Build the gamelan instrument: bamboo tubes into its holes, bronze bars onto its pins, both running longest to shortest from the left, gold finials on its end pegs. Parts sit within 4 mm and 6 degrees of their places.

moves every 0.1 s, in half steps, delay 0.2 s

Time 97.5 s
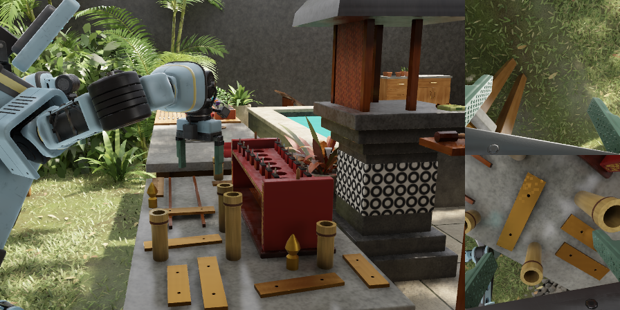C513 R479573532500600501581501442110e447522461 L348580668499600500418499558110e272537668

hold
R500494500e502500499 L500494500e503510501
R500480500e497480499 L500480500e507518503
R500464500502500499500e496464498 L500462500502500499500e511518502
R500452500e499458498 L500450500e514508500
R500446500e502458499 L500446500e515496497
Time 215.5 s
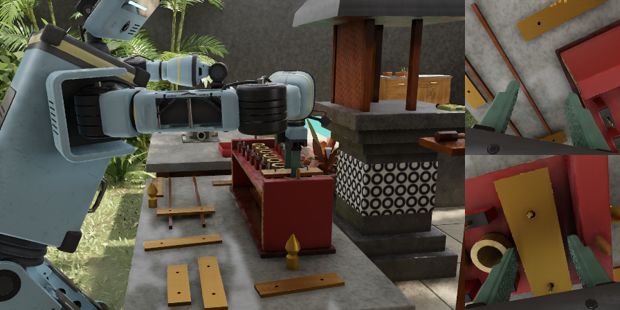C513 R539578539500600501514501401055e513526466 L486571670500600500586500448053e410515666

R500476500
R499454496
R498432487e495464489
R497430463500498500500e491464472
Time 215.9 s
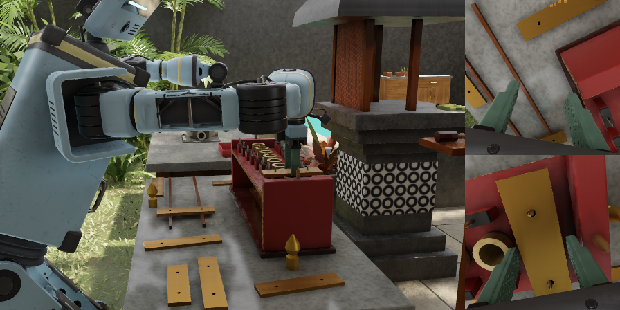C513 R539576539500600500514500401054e513525466 L486571670500600500586500448053e410515666

R494448436500496500500
R492478415500494500512
R492510404498494501500
R492536404498494501500
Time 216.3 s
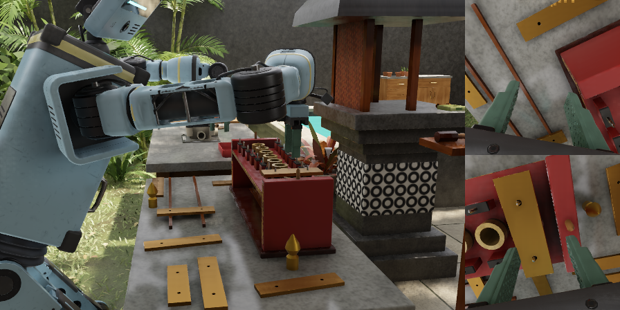C513 R538562532501600501515501401054e511519459 L486571670500600500586500448053e410515666

R490558412500494500500
R493572422500496500500
R493582430500496500500
R493586434500496500500
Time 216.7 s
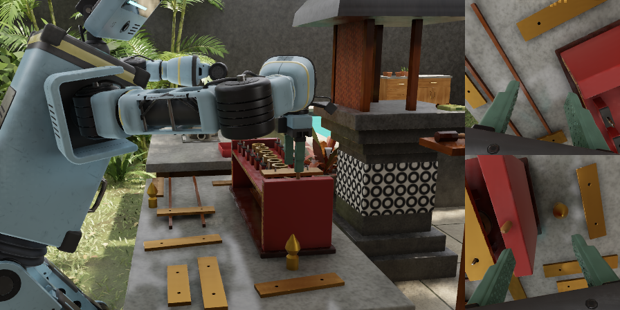C513 R537569511500600501520501402066e504524441 L486571670500600500586500448053e410515666

R493586437498496501500
R494586439500496500500
R494588439500496500500
R495586440
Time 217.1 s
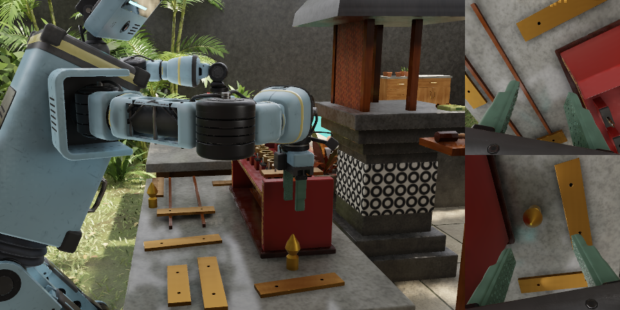C513 R535588496500600500523500403066e496530429 L486571670500600500586500448053e410515666

R496582445500498500500
R496568456
R498548472500498500500
R498528487
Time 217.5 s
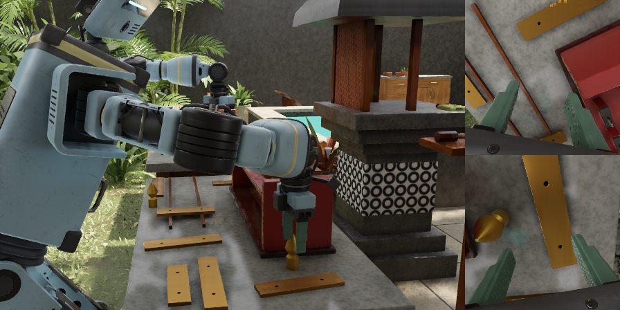C513 R534605484500600500525500403066e489534422 L486571670500600500586500448053e410515666

R499512496
hold
hold
R508512504
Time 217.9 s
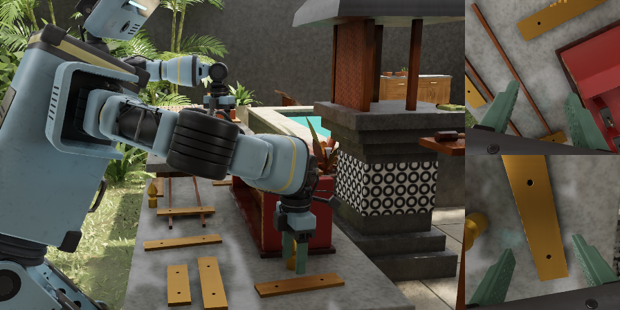C513 R533614479500600500526500403066e488535421 L486571670500600500586500448053e410515666

R516530506e519502516
R518546505
R518552505
R508546502
